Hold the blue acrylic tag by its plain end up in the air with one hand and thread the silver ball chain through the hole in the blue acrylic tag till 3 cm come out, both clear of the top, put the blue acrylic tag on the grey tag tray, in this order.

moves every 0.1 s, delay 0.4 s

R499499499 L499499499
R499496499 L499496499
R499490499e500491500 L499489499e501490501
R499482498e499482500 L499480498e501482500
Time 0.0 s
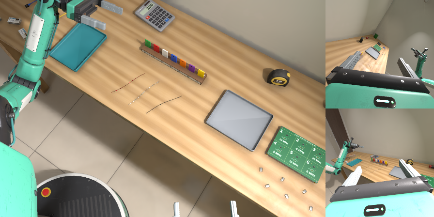C567 R521662266499507600600492501110e483728165 L463675402592508461467458415110e369739377

R499476498e500477500 L499475498e500477500
R499476498e501478501 L499476498e500477501
R499480499e499480501 L499480499e500479500
R499487499e498486500 L499487499e500486498
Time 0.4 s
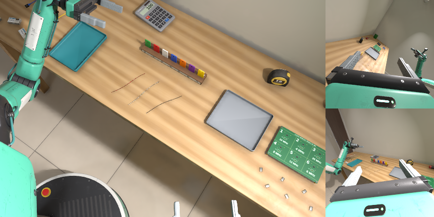C567 R522660266499507600600492501110e483727165 L463674402592508461468458415110e369737378

hold
hold
hold
hold
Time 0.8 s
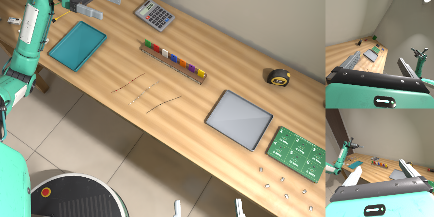C567 R521650266499507600600492501110e483717165 L463663402592508461467458415110e369728378

L499498499
L500499499501499501460
L503502498501497502460
L505506497501494504460
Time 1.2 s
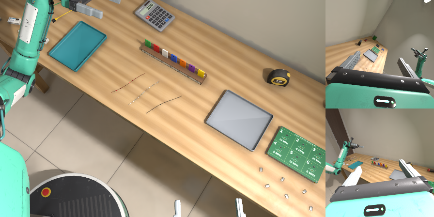C567 R522649266499507600600492501110e483716165 L463663402592508461468458415110e369726377

L507509498501492506460
L509512497502490508463
L512514497502487509500
L513516497503486510500
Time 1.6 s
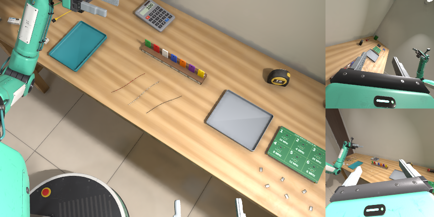C567 R521649266499507600600492501110e483716165 L464663402592509463470458414076e369726377

L513517497503486511500
L512518497503485511500
L512517496503485511500
L512517496503485511500
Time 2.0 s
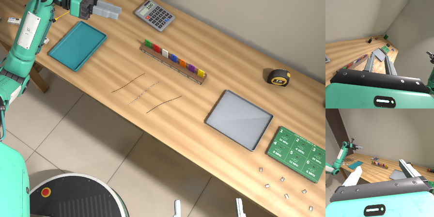C567 R521649266499507600600492501110e483716165 L468669401595520477488458410029e364725377

L512517497503485512500
L512517497503485512500
L512517496503485511500
L513519495503484511500e520489517
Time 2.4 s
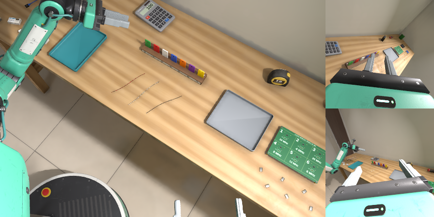C567 R521649266499507600600492501110e483716165 L475678400592538502517463409029e360722379

L515521494503485512500
L518523493503485512500
L521526492502485511500
L523528489502485511500
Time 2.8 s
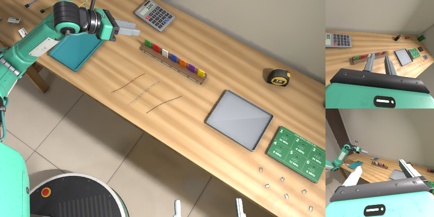C567 R521649266499507600600492501110e483716165 L480686399582552524543471414029e363717385

L526530487503485512500e550486515
L527532488503486511500e550481515
L526533491502487510500e546482511
L521532496501490508500e536485507
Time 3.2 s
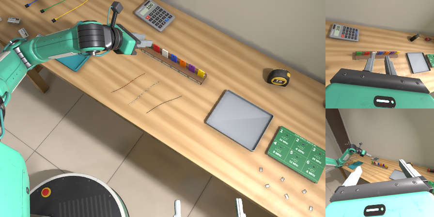C567 R521649266499507600600492501110e483716165 L489697396564564542565483426029e375711393

L516528503501495504500e519484508
L511525508e505483509
L507518509e501483509
L504511506e501488506
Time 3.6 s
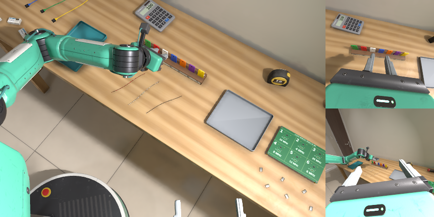C567 R522649266499507600600492501110e483716165 L501711392543570557581498441029e396705399

L501505502
hold
L499498499500500500500
hold
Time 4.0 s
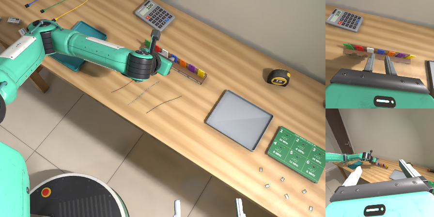C567 R521649266499507600600492501110e483716165 L505720396540570559583500444029e400697403

hold
hold
hold
L499498498
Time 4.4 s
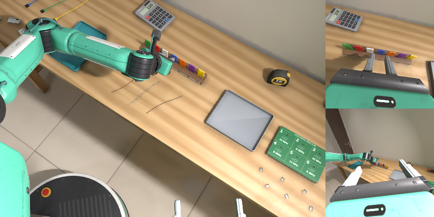C567 R521649266499507600600492501110e483716165 L505721396540570558582500443029e400696404

hold
L499498498
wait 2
L503505503
L507511507
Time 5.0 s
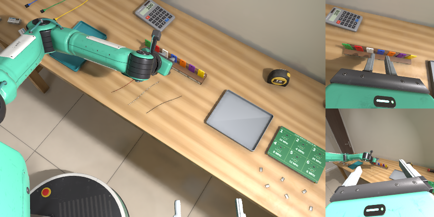C567 R521649266499507600600492501110e483716165 L505721396540571558582500443029e400696403

L508515509
L508515510
L506512509
L505508506
L502504503
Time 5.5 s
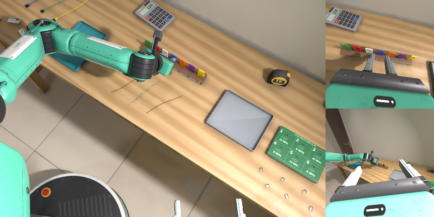C567 R521649266499507600600492501110e483716165 L506723397540571558582500443029e400697403

L500501501500500500500
hold
L499498499500500500471
hold
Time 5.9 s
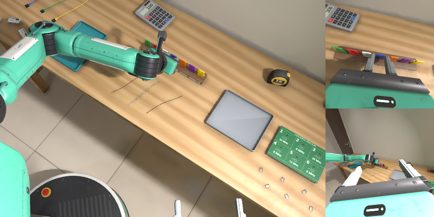C567 R521649266499507600600492501110e483716165 L510729402540571558582500443029e401699402

hold
hold
hold
hold
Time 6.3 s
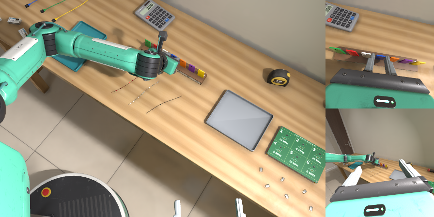C567 R521649266499507600600492501110e483716165 L510730402540571558582500443025e401699402

R497502504499500499460 L499492499
R494505509499499498460 L499485499
R492507513498498496460 L497477497498499499500
R491509515497498496467 L495474495496499499500
R489511519496498495500 L491476490492498498500
R488513522496498494500 L486482485487496496500
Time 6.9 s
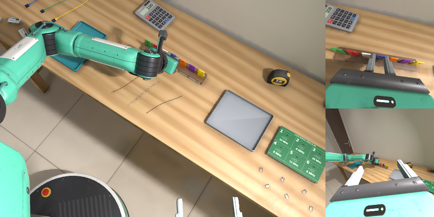C567 R521650268499508600600491502089e483716165 L510728402540571558582500443024e401699402

R486515526496498493500 L483484482484495495500
R485517528495497493500 L482484481483495495500
R484518529494497493500 L483487482483495495500
R484519530494497493500e504501519 L484490483483495495500
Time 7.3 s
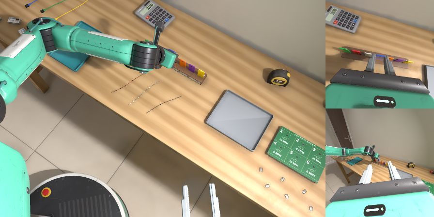C567 R517655275497513599599485505045e484716168 L508719399540575553584493446024e401696404

R484518531494497492500e503502521 L485493483483495495500
R484518531494497492500 L486494484483495495500
R484518530495497492500 L487494484483495495500e482498501
R484519530495497492500 L487495484483495495500
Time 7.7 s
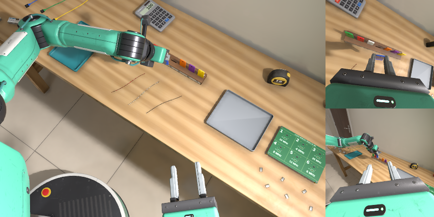C567 R511662288494521598596475511045e485716174 L501713392543583536586474456024e395694405

R484519530494497493500 L486494483483495495500
R484518530494497493500 L486495484482495495500
R484518530494497492500 L487494484483496495500
R484518530494497492500 L487494484483496494500
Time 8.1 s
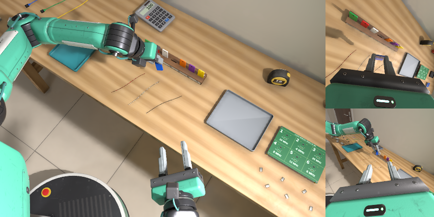C567 R504671302493529595592465518045e486717182 L495711385548586518586458472024e387693406

R484518530494497492500 L487493484483495495500
R484519530495497492500e500498526 L487494484483495495500
R484518530495497492500e500498527 L487494484483495495500
R484519530494497493500e500496527 L486493484483495495500
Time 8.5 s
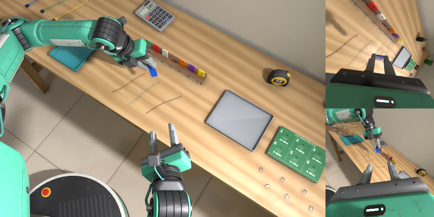C567 R498679315492539592587457525045e488715192 L489709378553584499584447490024e378696404

R485517529494497493500e500494526 L486493485483495495500
R486516527495497493500 L487493485483495495500
R487514523496497494500 L488493485484495495500
R489512520496498495500 L489493487485496495500
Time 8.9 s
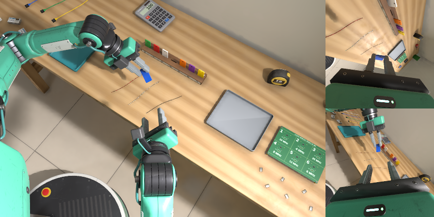C567 R491688329493547588580449533045e489714202 L484707372561578483580440511024e371706396

R491510517497499495500 L490494488487497496500
R492509515497499496500 L491495490489497497500
R494507511498499497500 L493496492492498498500
R495504507499499498500 L495496494495499498500
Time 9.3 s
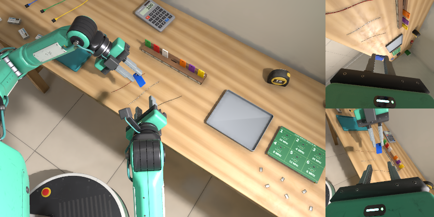C567 R486695341494554584573445541045e488712213 L479704366568567470573440532024e365717386

R497501503499499499500 L498498497497499499500
L499499498
L499499499
hold
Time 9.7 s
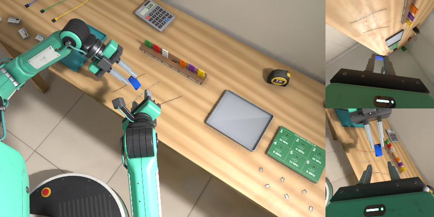C567 R483699347495557582569443544045e488710219 L475702363572559463570443543024e361723378

hold
hold
hold
R499498498
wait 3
R496500504
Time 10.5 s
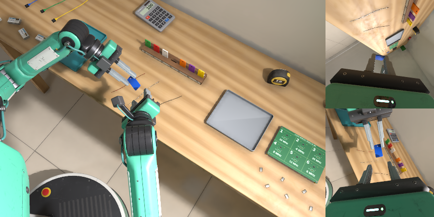C567 R482699347495558581569443545045e488709220 L475702362572558462569443545024e360724376

R494502510
R492503516500499500500
R492504518
R492503517499499500500
R493502515e494499516
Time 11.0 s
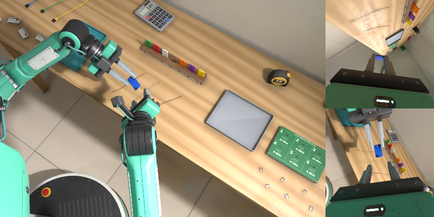C567 R482699348495558581569443545045e488709220 L475702362572558462569443545024e360724376

R494502511
R495501507
hold
hold
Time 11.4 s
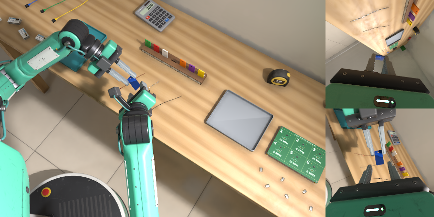C567 R479701356494559581568443546045e486708227 L475702363572558462569443545024e360724376

R500499499500500499460
R499499499500500499460
R499499499500500500470
hold
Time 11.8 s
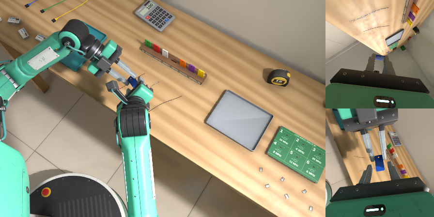C567 R477702359494559581568444547045e485708230 L475702362572558462569443545024e360724376

hold
hold
L499499499501500499516
hold
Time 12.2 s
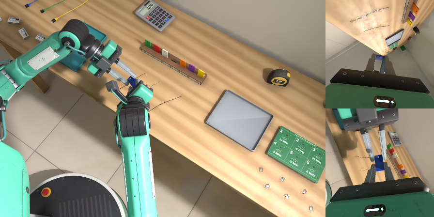C567 R477702359494559580568443547024e485708231 L475702362572558462569443545024e360724376

L499499499500500500500
hold
L497496500
L491491503
L484487506501501500500
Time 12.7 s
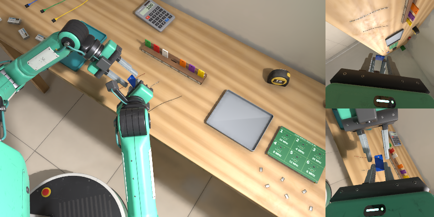C567 R477702359494559580568443547024e485708231 L475702363573558463569443545040e360724376

L478484509502502500500
L480487507504505502500
L489498501507510504500
R502499498500501501500 L497506496510513505500
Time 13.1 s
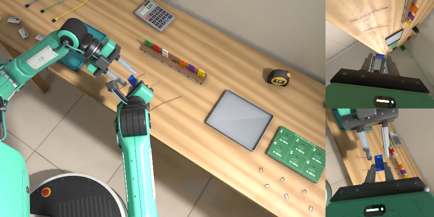C567 R477702359494559580568443547024e485708231 L474701363572558463569443545040e360724377

R507500497500502502500 L500509494511514505500
R512501496500504503500 L500510494511514505500
R516501495500507504500 L500510494511514505500
R520501494500509505500 L500510494511514506500
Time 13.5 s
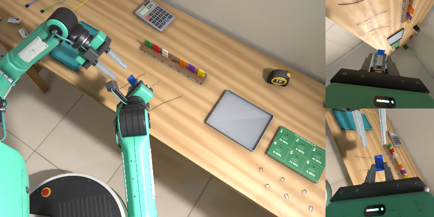C567 R477702359494559580568443547024e485708230 L466697366567562461574443535040e357720380

R525501493499510506500 L500510494511514506500
R529502492499511508500 L501510495511514505500
R531503492499512508500 L501510495511514505500
R532503491499512508500e499502499 L500510495511514505490
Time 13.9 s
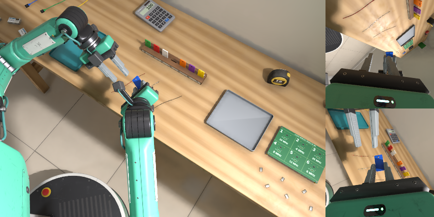C567 R481702358495559581572446544024e485708229 L467701364556572459582444513040e360712389

R533502491499513509500 L500510495511514505500
R533503491499513509500 L500509495511514505500
R533503491499513508500 L500509496511514505500
R533503491499513508500 L500509496511513505500
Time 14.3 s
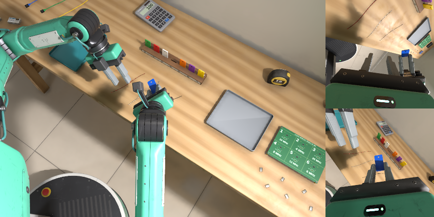C567 R493704356502560580583455532024e485709227 L467706363541583461586451487040e364702398

R533503491499514509500 L501509496511513505500
R533503491499514509500 L501509496511514505500
R533503491499513508500e501496505 L500509497511514506500
R532502491499513508500e501495506 L500509497511514506500
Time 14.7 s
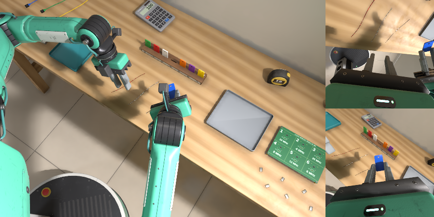C567 R509706352509562578594468514024e486709227 L468711361525592470583464458030e371690405

R531503491499513508500e504492504 L500509497511514505500
R530503491499512508500e511486499 L501511496510514505500e524513496
R527502491499511507500e512484498 L501515496510513505500e522507497
R523501492500509506500 L501520497508509503500e514504498
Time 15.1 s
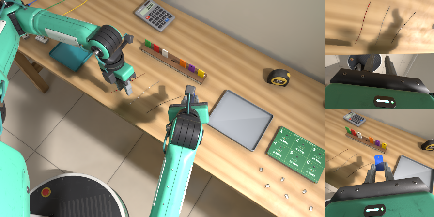C567 R524707349516565574598481496024e487707227 L468716360512598482575479437030e380682410

R519501494500508505500 L499526498504505501500
R514501495499506504500 L499526499
R511499496499505503500 L499520500
R507499497500503502500 L499513499
